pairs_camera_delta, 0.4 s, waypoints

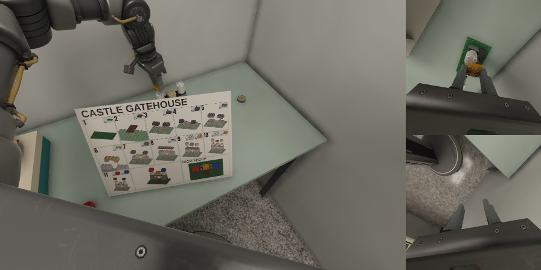R 396 -17 280, 0 57 82, 21 -80 56, 43. L -173 -196 722, 8 51 85, -69 -59 42, 31. Base. Camera 626, 0 -57 -82

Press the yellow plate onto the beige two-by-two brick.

R: position x=+0 y=+0 z=+0 rotation rx=+0.0 ry=-0.1 rz=+0.0 | L: position x=+39 y=-6 z=+16 rotation rx=+0.2 ry=+5.0 rz=+7.5 grip=-31 | base forward=+0 left=+0 turn_left=+0.0
